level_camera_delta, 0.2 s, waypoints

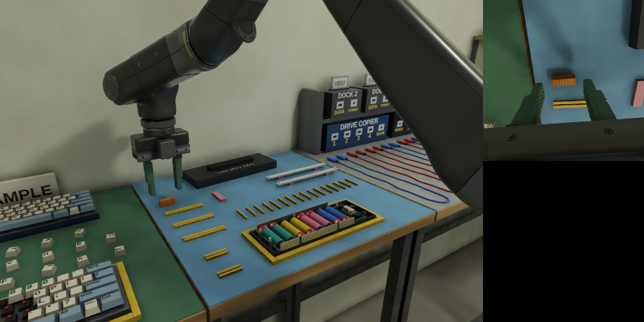R -172 292 656, 0 100 0, 85 0 52, 48. Base. Camera 337, -1 34 94, 100 2 0

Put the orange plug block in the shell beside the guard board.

R500501500 B500500500
